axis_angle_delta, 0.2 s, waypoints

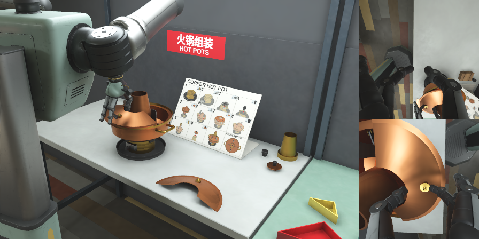R 442 -20 216, 9 -3 -100, -94 32 -10, 44, tips 0 -33 145, 23 79 145, 0 29 147, -23 85 143. L 462 329 323, 1 0 -100, 96 -29 1, 21, tips 0 20 145, 23 -102 129, 0 -19 146, -23 -103 129. Base. Camera -651 -721 748, 85 34 -40, 37 -93 1

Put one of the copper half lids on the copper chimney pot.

right position: 0.2 0.0 -0.6; rotation: 0.13 -0.61 -0.78 0.2; gripper: 2.9; thumb: 0.0 1.7 -0.4; index: 0.0 0.0 0.0; middle: 0.0 -2.5 -0.8; ring: 0.0 0.5 -0.3
left position: -0.1 -0.1 0.0; rotation: 0.22 0.97 0.12 0.7; gripper: 2.3; thumb: 0.0 0.0 0.0; index: 0.0 0.0 0.0; middle: 0.0 0.0 -0.1; ring: 0.0 0.0 0.0
base: 0.0 0.1 0.0
